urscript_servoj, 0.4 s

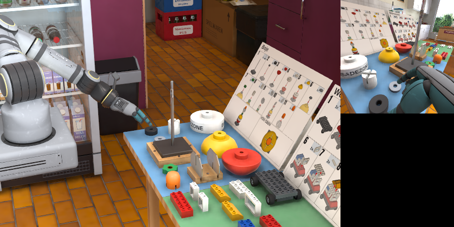R joints 77 -69 120 126 7 12 146, 440 152 60, 62 20 -76, 30 -95 0, 48, tips 13 -2 105, 13 81 105, 5 37 62. Torso joints 517. Base. Camera -54 -1454 805, 32 86 -40, 94 -35 -1
servoj([1.3431, -1.1978, 2.1013, 2.1925, 0.1186, 0.2146, 2.5429])
rq_move(102)
set_thumb([0.013, -0.002, 0.105])
set_index([0.013, 0.081, 0.105])
set_middle([0.005, 0.037, 0.062])
set_torso([0.517])
set_base([0.000, 0.000, 0.0000])

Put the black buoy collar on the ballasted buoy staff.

servoj([1.3559, -1.2065, 2.1186, 2.1859, 0.1256, 0.2056, 2.5427])
rq_move(104)
set_thumb([0.013, -0.002, 0.104])
set_base([0.000, 0.000, 0.0001])
